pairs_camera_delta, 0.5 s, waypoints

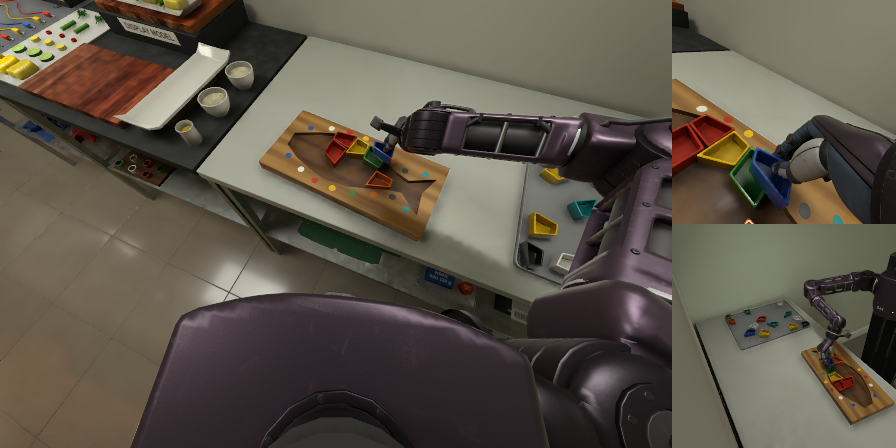R 128 -192 555, -27 25 93, 39 -85 34, 0, tips 13 33 105, 20 44 106, 7 44 106, -8 35 47, -18 35 43. Base. Camera 503, 0 -41 -91

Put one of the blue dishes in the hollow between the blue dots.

position x=-126 y=-27 z=+13 rotation rx=+0.4 ry=+2.7 rz=+7.3 thumb thumb_x=+2 thumb_y=+16 thumb_z=-6 index index_x=-2 index_y=-7 index_z=-3 middle middle_x=-2 middle_y=-8 middle_z=-4 ring ring_x=+0 ring_y=+1 ring_z=-1 little little_x=+1 little_y=-1 little_z=+0 | base forward=+0 left=+1 turn_left=+0.0
